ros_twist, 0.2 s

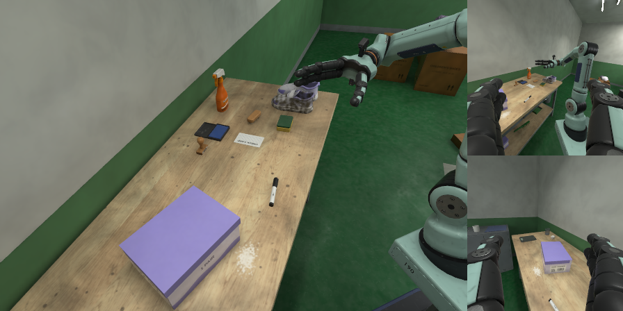R 298 -543 446, 95 31 -7, 31 -95 0, 152, tips 0 -92 177, 15 90 178, -15 90 178. L 390 66 538, -21 -98 -7, -97 19 16, 152, tips 0 92 177, 15 -91 178, -15 -91 178. Camera 764 23 843, -23 -71 -67, -93 36 -6

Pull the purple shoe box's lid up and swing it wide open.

right_twist: {linear: {x: 0.057, y: 0.012, z: -0.033}, angular: {x: -0.12, y: 0.19, z: 0.09}}
right_gripper: {position: 0.148}
right_thumb: {thumb_x: 0.000, thumb_y: 0.035, thumb_z: 0.000}
right_index: {index_x: 0.000, index_y: -0.035, index_z: 0.000}
right_middle: {middle_x: 0.000, middle_y: -0.035, middle_z: 0.000}
left_twist: {linear: {x: 0.000, y: 0.000, z: 0.000}, angular: {x: 0.00, y: 0.00, z: 0.00}}
left_gripper: {position: 0.152}
left_thumb: {thumb_x: 0.000, thumb_y: 0.000, thumb_z: 0.000}
left_index: {index_x: 0.000, index_y: 0.000, index_z: 0.000}
left_middle: {middle_x: 0.000, middle_y: 0.000, middle_z: 0.000}
